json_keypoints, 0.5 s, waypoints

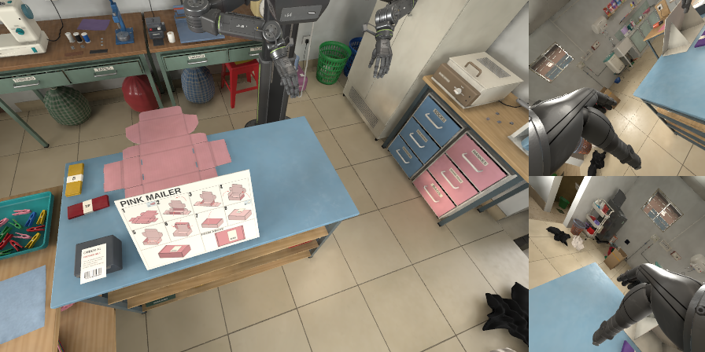R 521 -189 1145, 17 5 -98, 95 25 17, 81, tips 13 -10 103, 18 89 104, 3 90 105, -11 90 102, -24 88 86. L 499 197 1157, 19 -7 -98, -92 33 -21, 81, tips 13 10 103, 18 -89 104, 3 -90 105, -11 -90 102, -24 -88 86. Base. Camera 1263 -548 1777, -50 20 -84, 28 96 6
{"right": {"points": [500.6, -194.4, 1263.4, 472.7, -201.6, 1136.5, 568.5, -176.2, 1153.9], "thumb": [12.6, -10.4, 103.3], "index": [17.7, 89.0, 104.3], "middle": [3.3, 89.7, 105.3], "ring": [-10.5, 89.9, 102.2], "little": [-23.6, 87.9, 85.7]}, "left": {"points": [476.1, 205.2, 1274.1, 452.9, 213.4, 1146.3, 545.6, 180.1, 1167.0], "thumb": [12.6, 10.4, 103.3], "index": [17.7, -89.1, 104.2], "middle": [3.3, -89.5, 105.2], "ring": [-10.5, -90.1, 102.1], "little": [-23.7, -87.9, 85.7]}, "base": [0.0, 0.0, 0.000]}

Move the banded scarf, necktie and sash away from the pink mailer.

{"right": {"points": [500.9, -190.0, 1263.7, 473.1, -198.5, 1136.9, 568.8, -172.9, 1154.1], "thumb": [12.5, -10.3, 103.3], "index": [17.8, 89.0, 104.3], "ring": [-10.6, 89.9, 102.2]}, "left": {"points": [476.6, 208.6, 1273.3, 453.4, 216.6, 1145.5, 546.0, 183.2, 1166.2]}, "base": [3.6, -40.3, 0.001]}
